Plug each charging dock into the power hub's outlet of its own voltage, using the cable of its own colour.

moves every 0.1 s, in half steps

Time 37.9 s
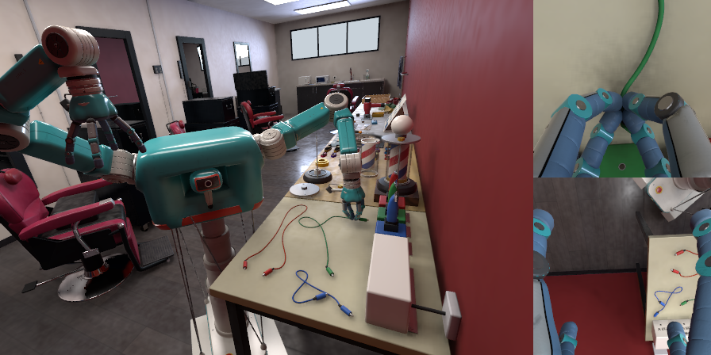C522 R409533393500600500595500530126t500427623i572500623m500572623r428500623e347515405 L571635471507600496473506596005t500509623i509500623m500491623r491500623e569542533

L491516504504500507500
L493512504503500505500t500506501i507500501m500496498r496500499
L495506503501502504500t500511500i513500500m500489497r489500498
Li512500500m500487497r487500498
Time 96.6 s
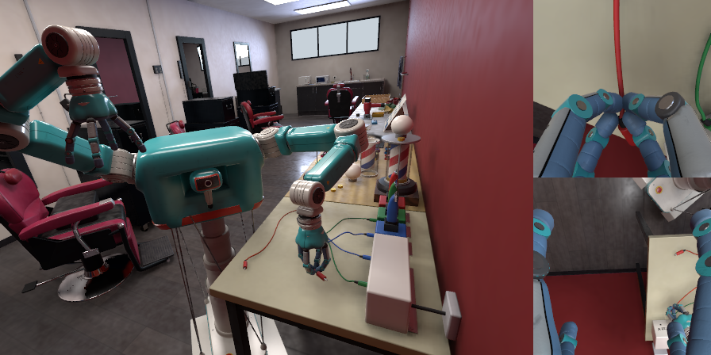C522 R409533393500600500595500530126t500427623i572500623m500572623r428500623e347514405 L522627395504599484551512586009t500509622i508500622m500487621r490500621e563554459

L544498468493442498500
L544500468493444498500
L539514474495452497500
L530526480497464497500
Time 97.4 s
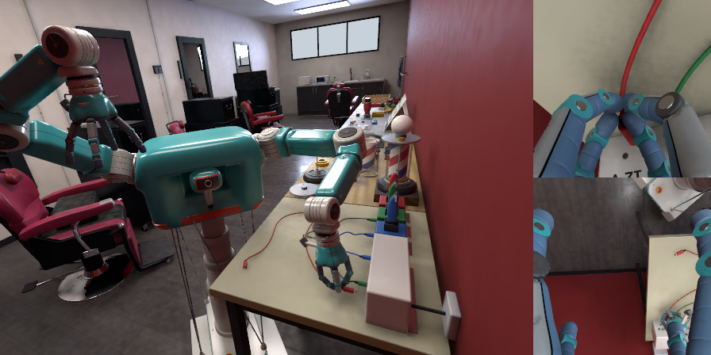C522 R409533392500600500595500530126t500427623i572500623m500572623r428500623e346514405 L534634387514598484505515599009t500509622i508500622m500487621r490500621e561559455

hold
hold
L501496489e493494489
L505498478
L505498472502500500500
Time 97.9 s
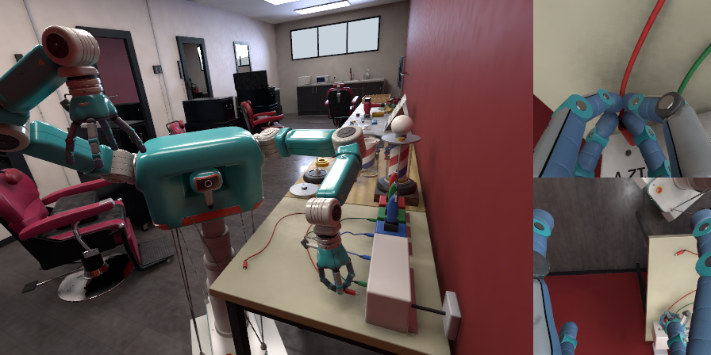C522 R409533392500600500595500530126t500427623i572500623m500572623r428500623e347515405 L534634384514598484505515599009t500509622i508500622m500487621r490500621e560559454

L506498474
L507498480
L511498487
L513498493
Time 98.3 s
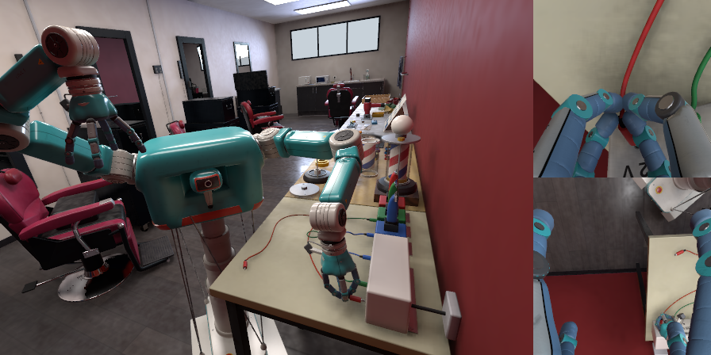C522 R409533392500600500595500530126t500427623i572500623m500572623r428500623e347515405 L536634379514598485505514599009t500509622i508500622m500487621r490500621e557560451

L513496495
L514496497
L517494496t500495498i492500496m500506498r504500498
L523494492t500494497i490500495m500507497r505500498
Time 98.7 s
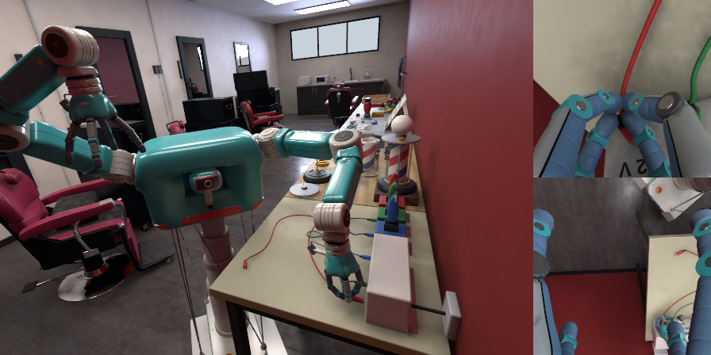C522 R408533393500600500595500530126t500427623i572500623m500572623r428500623e347515405 L538634379514598486505514599009t500509622i508500622m500487621r491500621e557561451

L525494492498498499500t500492496i489500494m500509496r506500497
L529496493t500491495i487500492m500511495r506500496
L533496492t500490494i485500491m500513494r507500496
L527496493t500489494i484500490m500513493r508500495
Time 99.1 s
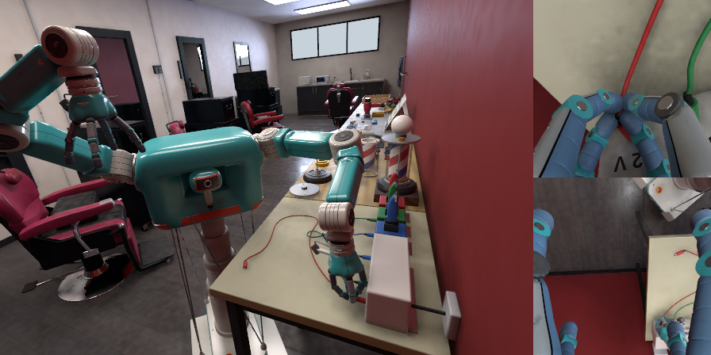C522 R408533393500600500595500530126t500427623i572500623m500572623r428500623e347515405 L540634378513598485506514599009t500509623i508500623m500487621r494500619e558561451

L525496494r507500496
hold
hold
L517496496
L508496500
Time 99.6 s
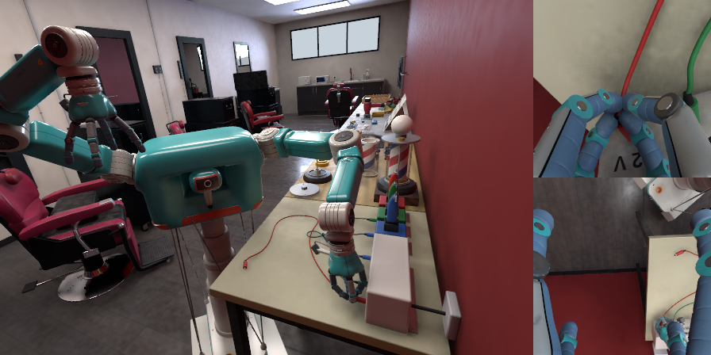C522 R408533393500600500595500530126t500427623i572500623m500572623r428500623e347515405 L540634378513598485506514599009t500509623i508500623m500487621r494500619e558561451

L502496501
L497496503
L495496503
hold
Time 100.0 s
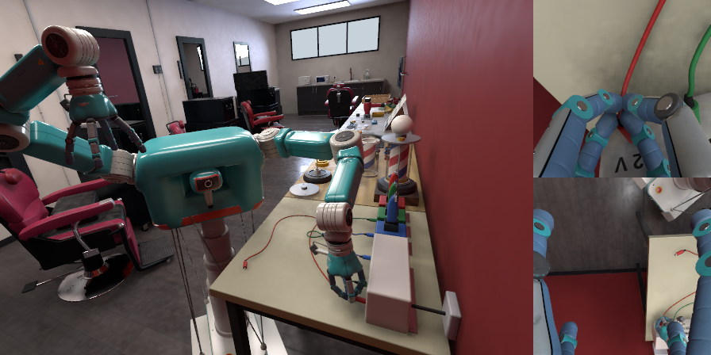C522 R409533392500600500595500530126t500427623i572500623m500572623r428500623e347515405 L539634378514598485505515599008t500508623i508500623m500487621r493500619e558561451

Lt500493496i489500494m500509496r504500498
Lt500496498i493500497m500505499r500500501
hold
L499496502i493500496
Lm500506497
L499496502t500495498i492500496r501500499
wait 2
Lt500497498i494500497m500505498r501500500
Lt500503499i502500498m500501499r495500501
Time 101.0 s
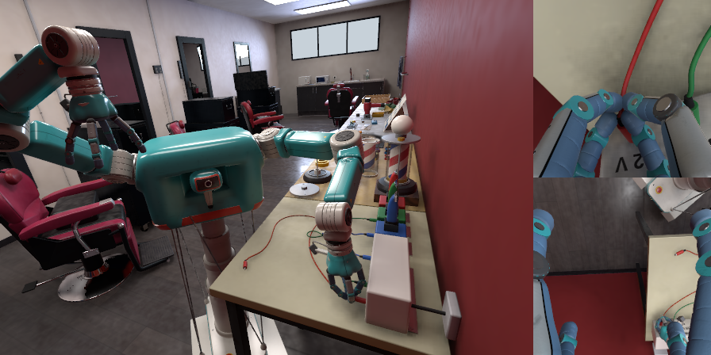C522 R409533392500600500595500530126t500427623i572500623m500572623r428500623e347515405 L539634378514598485505515599010t500509623i508500623m500486622r492500620e558561451

Lt500510500i510500500m500496501r490500503
Lt500512500i513500500m500494500r488500502
Lt500510501m500494501r490500502
Lt500505500m500496500r492500501
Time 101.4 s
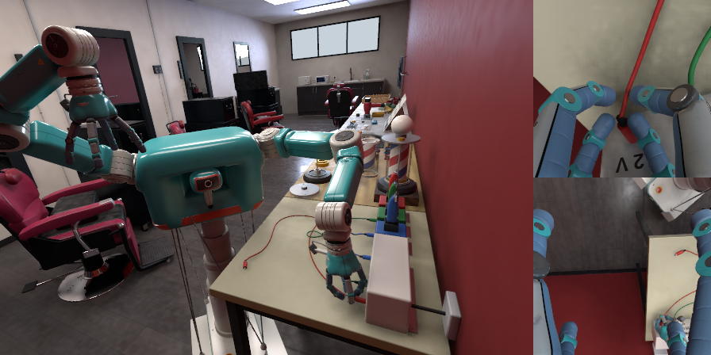C522 R409533393500600500595500530126t500427623i572500623m500572623r428500623e347515405 L539634378514598485505515599025t500520623i518500623m500481623r483500622e558561451

Lt500501500r495500501
Lr498500500
hold
Lr499500501
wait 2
L497482503
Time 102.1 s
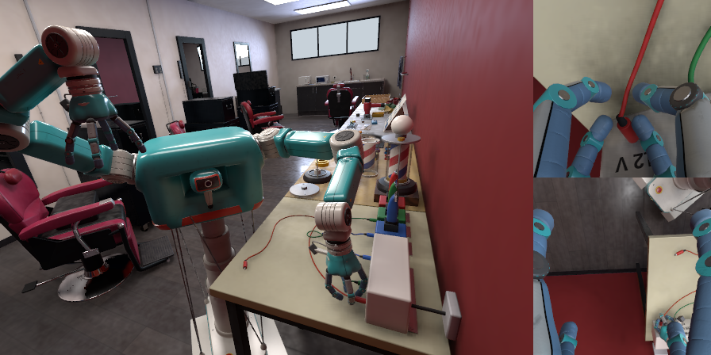C522 R409533392500600500595500530126t500427623i572500623m500572623r428500623e347515405 L539634378514598485505515599028t500521623i521500623m500479623r479500624e558561451

L489466507t500505500i504500500m500496500r494500500
L477454516500504502500t500506500i506500500m500494500
L461452526502508501500
L442470541505514503500e505472511
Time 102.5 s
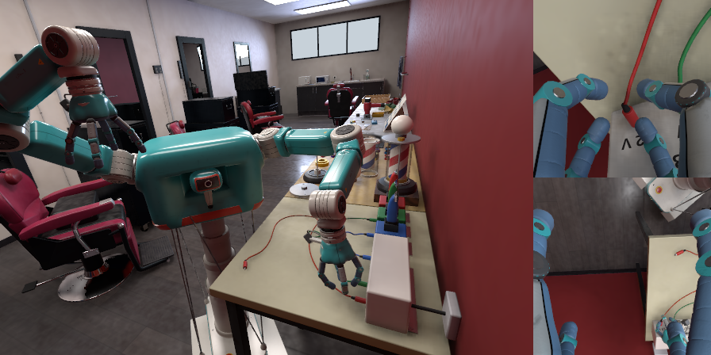C522 R409533392500600500595500530126t500427623i572500623m500572623r428500623e347515405 L536627380513598485507515599036t500525623i525500623m500476623r475500624e559556453

L425492554505522503500
L417504562505526503500
L417506562505524505500
L415506563505524505500
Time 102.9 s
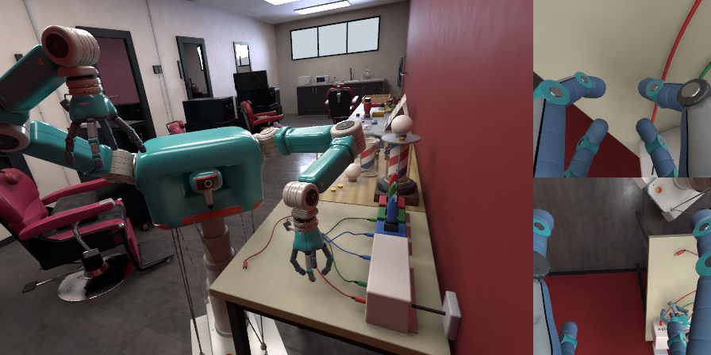C522 R409533392500600500595500530126t500427623i572500623m500572623r428500623e347515405 L517625394508599486524511596040t500527623i527500623m500473623r473500624e559554454

L415506563507526504500
L417504562507526502500e483496482
L417504562505526503500e478498477
L416504560505526503500e472502472
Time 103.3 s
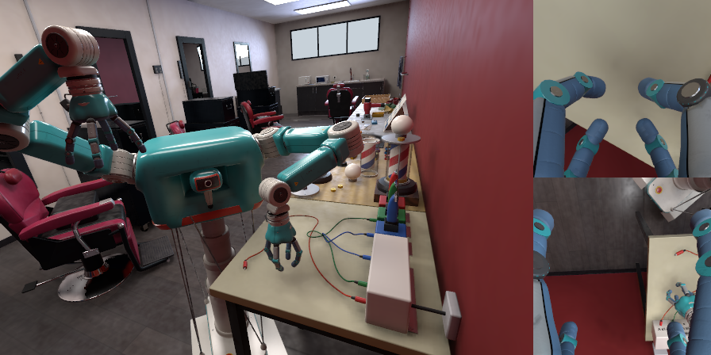C522 R409533392500600500595500530126t500427623i572500623m500572623r428500623e346514405 L499627407504599489543508590040t500527623i527500623m500473623r473500624e556554450

L416506560507526502500e467506467
L418506558507524502500e462508464
L419504557507524502500e458508463
L427504553506522500500
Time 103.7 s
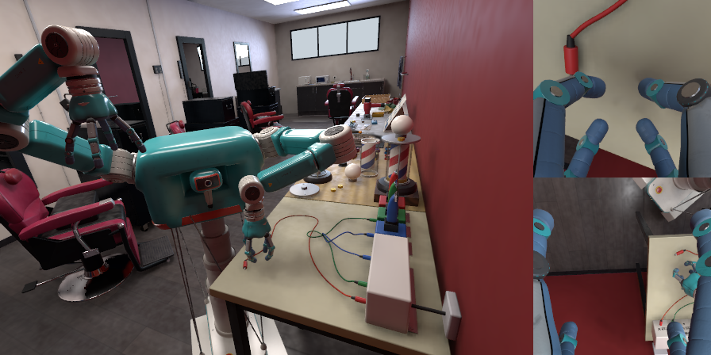C522 R409533392500600500595500530126t500427623i572500623m500572623r428500623e346514405 L483629418501600493557505582040t500527623i527500623m500473623r473500624e547555442

L437504547504520501500
L452502532502514501500
L468500522502510501500
L484498512
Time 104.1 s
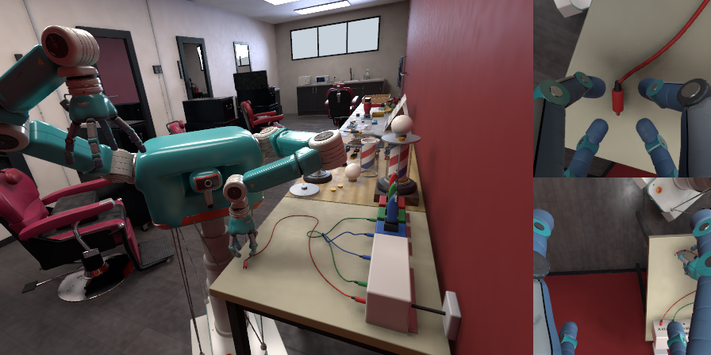C522 R409533392500600500595500530126t500427623i572500623m500572623r428500623e346514405 L470630428500600496568503574040t500527623i527500623m500473623r473500624e539557437

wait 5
L500498500
hold
hold
hold
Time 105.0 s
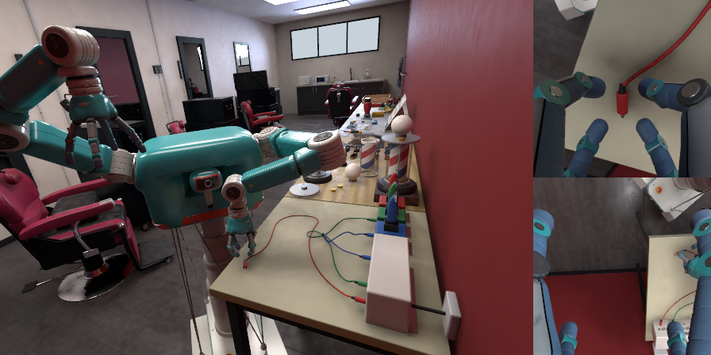C522 R409533392500600500595500530126t500427623i572500623m500572623r428500623e346514405 L469630428500600496568503573040t500527623i527500623m500473623r473500624e539557437

L499508502500496498500t500495500i495500500m500505500r506500499
L499518504500490498500
L499524504500486500500t500495500
L499526502500486500500t500499499i498500499m500502499
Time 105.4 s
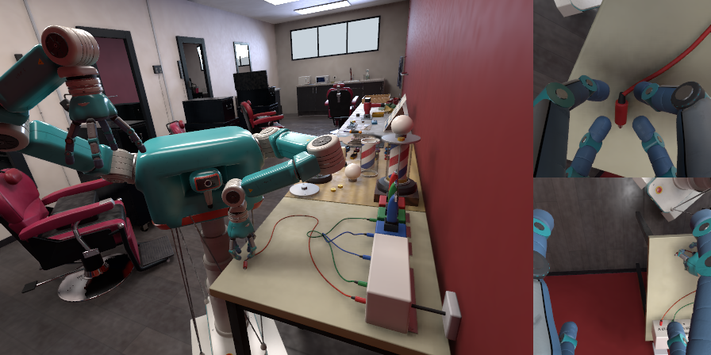C522 R409533392500600500595500530126t500427623i572500623m500572623r428500623e346514405 L469635428501600497562502578031t500522623i523500623m500478623r478500623e538560436

L499524502500490500500t500495498i492500497m500508497r508500497
L499522502500494500500t500498499i497500499m500503499r502500499
L499518502t500495499i493500498m500508498r507500498
L499516502t500492497i489500495m500511495r510500495
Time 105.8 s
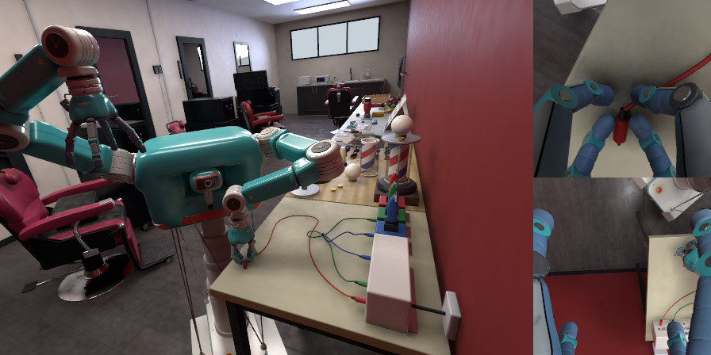C522 R409533392500600500595500530126t500427623i572500623m500572623r428500623e346514405 L469640429501600497559502580021t500518621i517500621m500484621r484500621e538564435

Lt500491496i488500494m500512494r512500494
Lt500505502i506500503m500494503r494500503
Lt500503504i506500505m500496504
Li505500506m500498504
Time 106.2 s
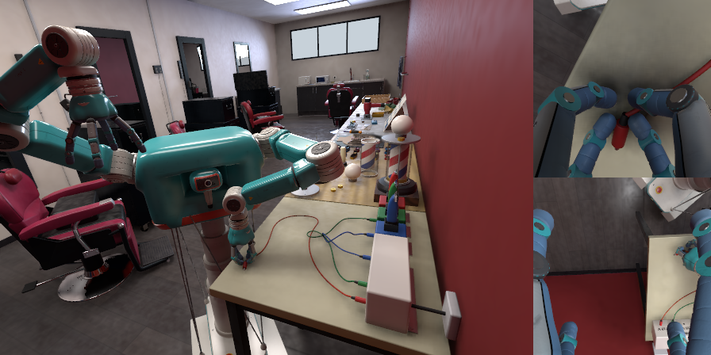C522 R409533393500600500595500530126t500427623i572500623m500572623r428500623e346514405 L469640429501600497559502580019t500515622i516500622m500483622r482500622e537564435

Lt500499502i499500502m500502502
Lt500497501i497500501m500504501
Lt500496500i496500500m500505500
Lt500495500i495500500m500506499
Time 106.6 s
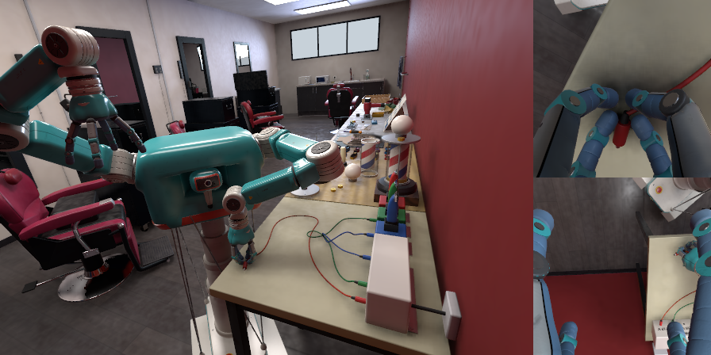C522 R409533393500600500595500530126t500427623i572500623m500572623r428500623e346514405 L469640428501600496559503580013t500512623i513500623m500486624r480500623e537564435

L502504501i497500500m500504499r501500500
Lt500496498i494500497m500507496r508500497
Lt500492496i489500494m500512494r515500494
Lt500490494i485500491m500515491r518500492
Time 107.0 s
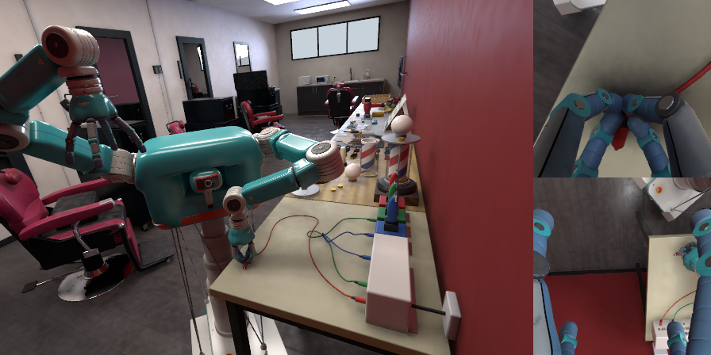C522 R409533393500600500595500530126t500427623i572500623m500572623r428500623e346514405 L469640429501600497559502580001t500507621i507500621m500493621r486500621e538564435

Lm500513493
Lr512500494
Li489500493
Lr512500494
hold
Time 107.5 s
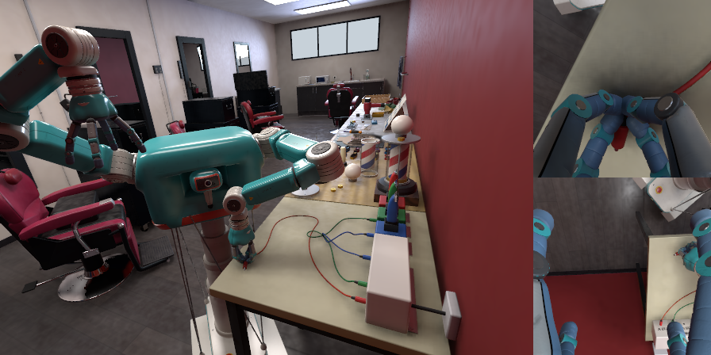C522 R409533393500600500595500530126t500427623i572500623m500572623r428500623e346514405 L469640429501600497559502580000t500506621i506500621m500493621r486500621e538564435

L500496500
L500480502
L503464503500496500500t500495497i491500495m500510494r510500495
L514454513500484500500t500498499i496500498m500506497r505500498
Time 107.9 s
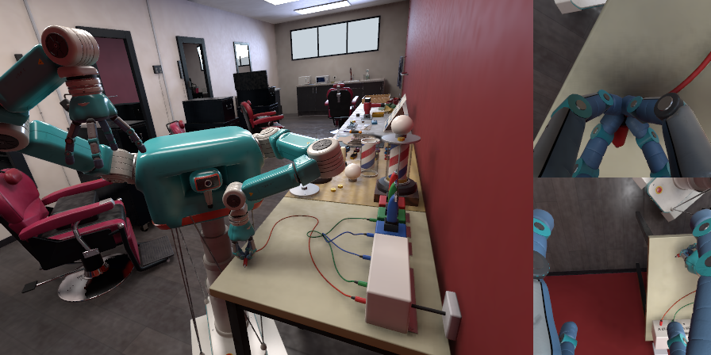C522 R409533392500600500595500530126t500427623i572500623m500572623r428500623e346514405 L470636429501600497557502582000t500506621i507500621m500493621r486500621e538562436

L524452521500472500500t500499500i497500499m500504498r503500499
L524462521500472500500e525470517
L518474514500480500500r505500498
L508486508500490500500m500505498
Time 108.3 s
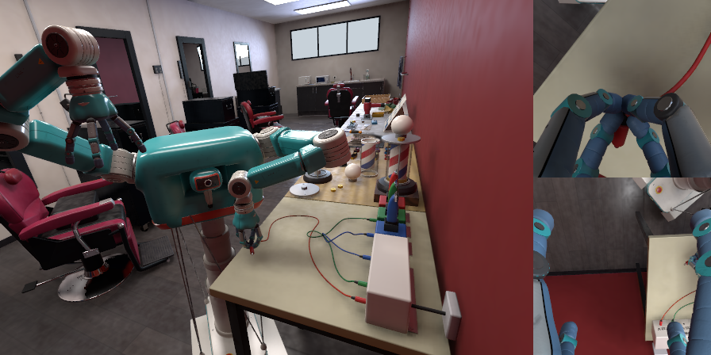C522 R409533393500600500595500530126t500427623i572500623m500572623r428500623e346514405 L474629432501600497543502590001t500507621i508500622m500492622r485500622e543556439

hold
hold
Li495500498
hold
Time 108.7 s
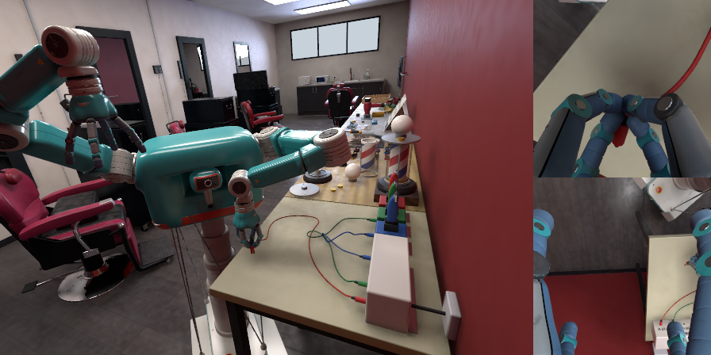C522 R409533392500600500595500530126t500427623i572500623m500572623r428500623e346514405 L474629433501600497541503591001t500507621i508500622m500492622r485500622e544556440

L502496501
L515496502500496500500
L532496504500494500500t500498499
L554496509500490500500
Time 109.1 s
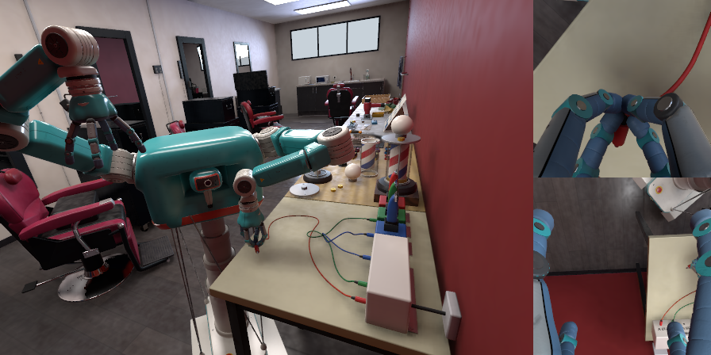C522 R409533392500600500595500530126t500427623i572500623m500572623r428500623e346514405 L479628433501600497539502592001t500507621i507500622m500492622r485500622e547555442

L573494511500484498500
L591492510500480498500
L602492512498478500500
L606494513498478500500
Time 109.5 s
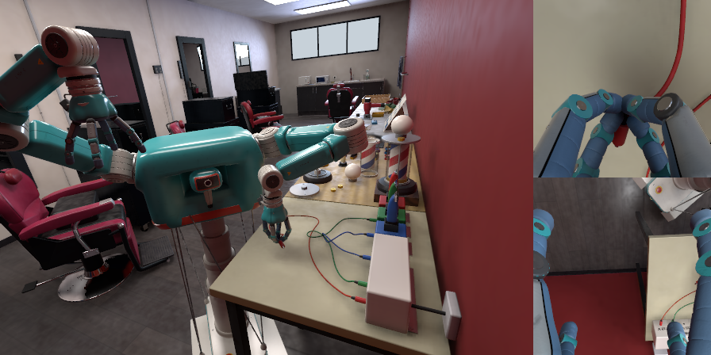C522 R409533392500600500595500530126t500427623i572500623m500572623r428500623e346514405 L497627435502600496526503597001t500507621i507500622m500492622r485500622e562553458

L606492513500478498500
L605492515500478498500
L606492521500478498500
L604494530500478498500
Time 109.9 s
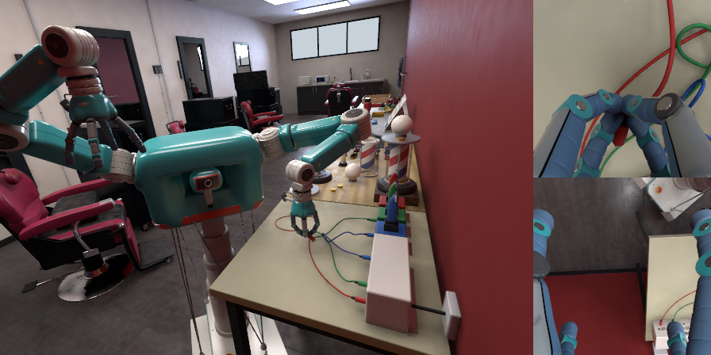C522 R409533392500600500595500530126t500427623i572500623m500572623r428500623e346514405 L521626438503600496510503599001t500507621i507500622m500492622r485500622e574550482

L601494535500476498500
L596494544500476498500
L592494553500478498500
L586496565498478499500
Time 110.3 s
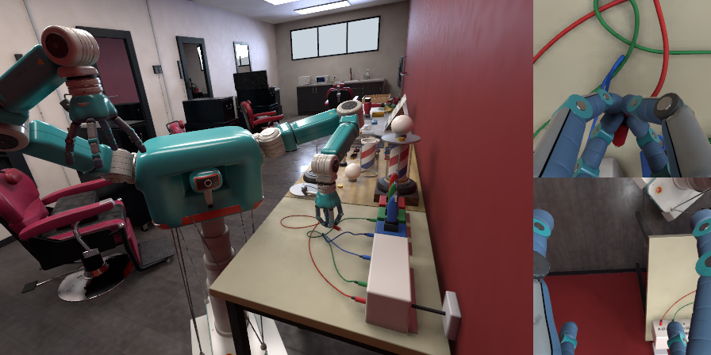C522 R409533392500600500595500530126t500427623i572500623m500572623r428500623e346514405 L545625449505600496490504599001t500507621i507500622m500492622r485500622e576546507

L580496573498478499500
L573496579500480498500
L568496584500480498500e462484604
L565496589500480498500
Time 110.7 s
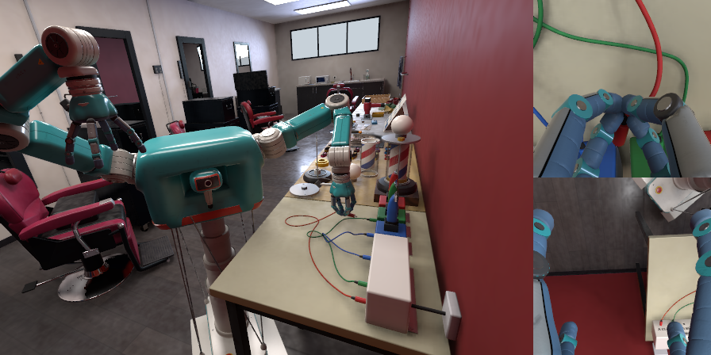C522 R409533392500600500595500530126t500427623i572500623m500572623r428500623e346515405 L561625466506600496474506597001t500507621i507500622m500492622r485500622e570542531

L561496588499480496500
L562498590499480496500
L563502587500480498500
L557514570500480498500
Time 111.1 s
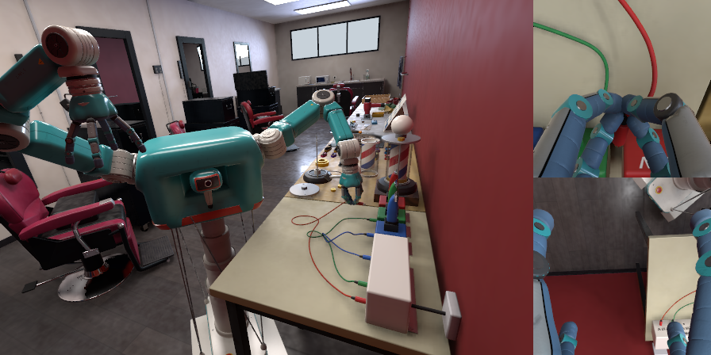C522 R409533393500600500595500530126t500427623i572500623m500572623r428500623e347515405 L575626485509600496460507591001t500507621i507500622m500492622r485500622e559538549

L543526549500480498500
L526530522502482500500
L513528503502486500500e517510485
L505516497
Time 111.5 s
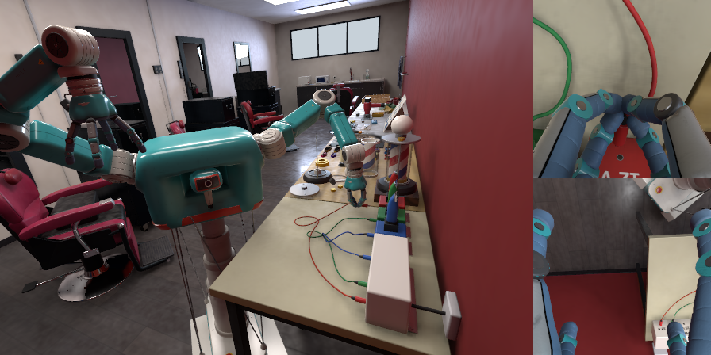C522 R409533393500600500595500530126t500427623i572500623m500572623r428500623e347515405 L580633489509600498450506586001t500507621i507500622m500492622r485500622e559538549

L500504500
hold
hold
hold
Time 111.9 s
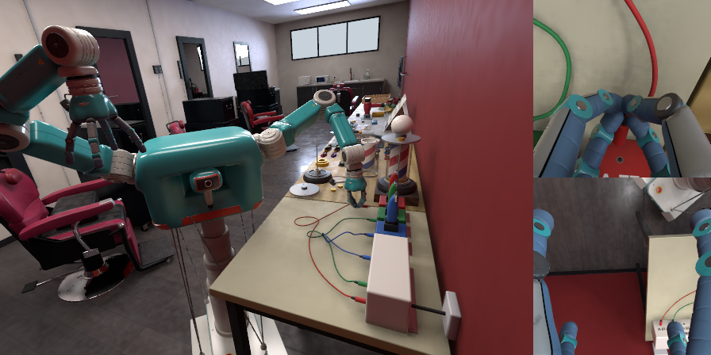C522 R409533393500600500595500530126t500427623i572500623m500572623r428500623e347515405 L580633489510600498450507586001t500507621i507500622m500492622r485500622e559539548

L512500499
L524502498498502500500
L528504497
L528502497
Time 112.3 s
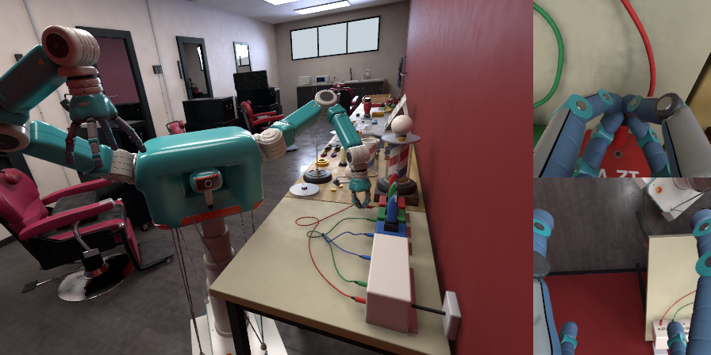C522 R409533393500600500595500530126t500427623i572500623m500572623r428500623e347515405 L584634489509600497450507587001t500507621i507500622m500492622r485500622e561539547

L526500496500500498500
L519500495
L516498496
L514498497
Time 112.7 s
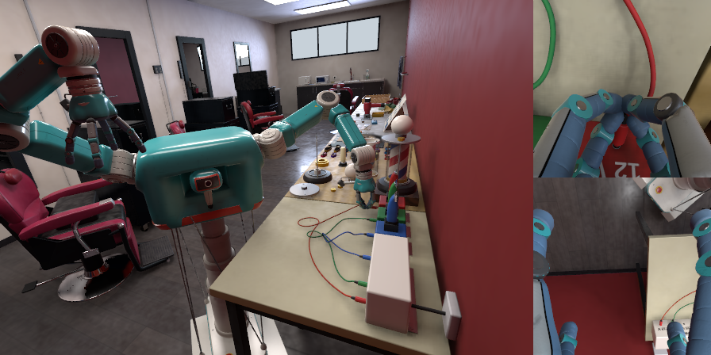C522 R409533393500600500595500530126t500427623i572500623m500572623r428500623e347515405 L589634488510599497450507586001t500507622i507500622m500493622r486500622e562539545

L515496494t500497499i494500497m500506497r506500498
L516496492t500496498i493500496m500507496r508500497
L520496489t500494497i491500495m500508495r508500496
L524494488t500493496i489500493m500510494r510500495
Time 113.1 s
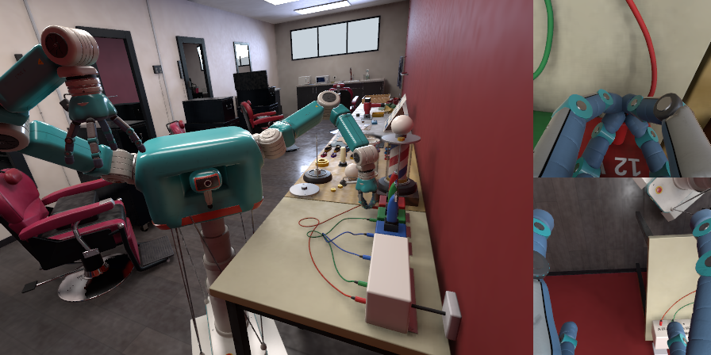C522 R408533393500600500595500530126t500427623i572500623m500572623r428500623e347515405 L590634487509600498450506586000t500507622i507500622m500494621r487500621e563540544

L527494485t500492495i488500492m500511493r511500494
L528496487t500491495i486500492m500512493r512500494
L530496486
hold
hold
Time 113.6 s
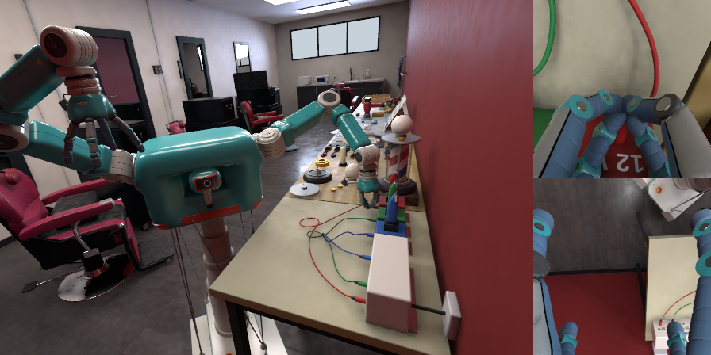C522 R408533393501600499595499530126t500427623i572500623m500572623r428500623e347515405 L591634486508600499450505586000t500507622i507500622m500495621r488500621e564540542

L520496491497502495500
L511498495
L504498499
L496498501
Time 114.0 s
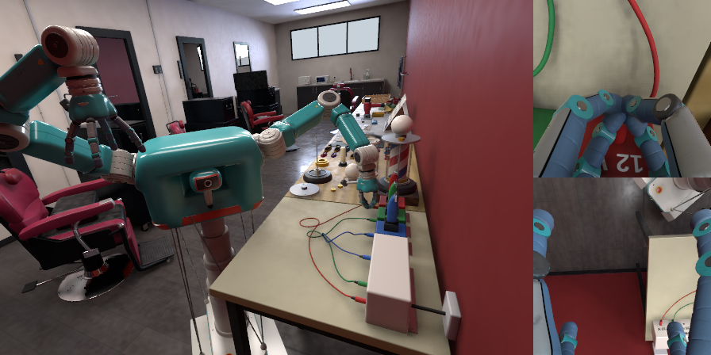C522 R408533393500600500595500530126t500427623i572500623m500572623r428500623e347515405 L591634487510600497451507587000t500506622i507500622m500495621r488500621e563540543

L496498501r512500493
hold
hold
L498498500t500493496i488500493m500510494r511500494
Lt500501499i498500497m500500498r503500498
